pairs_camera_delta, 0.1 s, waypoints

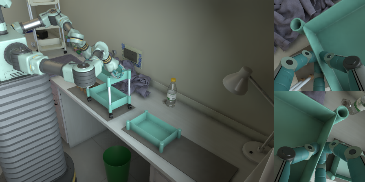R -107 -98 1422, 40 52 75, 66 40 -63, 0, tips 0 -8 145, 8 5 145, -5 5 146. L -272 -197 1581, 40 53 75, 66 40 -64, 0, tips 0 8 146, 6 -5 146, -6 -4 146. Base. Camera 1699, 2 -86 -51

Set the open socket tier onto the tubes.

R: position x=-1 y=+4 z=+5 rotation rx=+0.0 ry=-0.2 rz=-0.1 grip=+4 thumb thumb_x=-2 thumb_y=+18 thumb_z=-11 index index_x=-4 index_y=-13 index_z=-5 middle middle_x=+10 middle_y=-17 middle_z=-11 | L: position x=+0 y=+5 z=+3 rotation rx=+0.0 ry=+0.0 rz=-0.1 grip=+8 thumb thumb_x=+0 thumb_y=-19 thumb_z=-12 index index_x=-11 index_y=+18 index_z=-11 middle middle_x=+10 middle_y=+16 middle_z=-10 | base forward=+0 left=+0 turn_left=+0.0
